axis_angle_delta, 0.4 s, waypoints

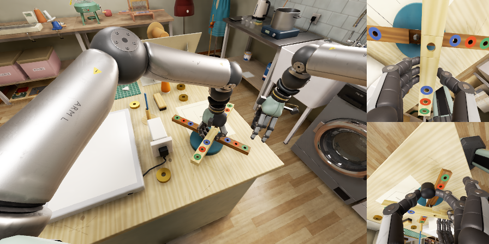R 642 -234 175, 1 21 -98, -100 4 0, 25, tips 0 -22 145, 23 78 145, 0 21 146, -23 79 145. L 582 -47 139, -1 1 -100, -38 -92 0, 29, tips 0 25 144, 23 -22 147, 0 -22 146, -23 -22 146. Base. Head 8 46. Camera 138 9 672, 68 10 -72, 14 -99 0

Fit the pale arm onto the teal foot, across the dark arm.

right position: 0.0 0.1 0.0; gripper: 1.0; thumb: 0.0 2.9 -1.3; index: 0.0 0.0 0.0; middle: 0.0 -4.7 -3.1; ring: 0.0 0.0 0.0
left position: 0.1 -1.0 -1.6; rotation: -0.44 -0.89 0.08 0.4; gripper: 1.4; thumb: 0.0 -3.0 -1.3; index: 0.0 1.9 -0.7; middle: 0.0 1.8 -0.7; ring: 0.0 1.8 -0.6
base: 0.0 0.0 0.0
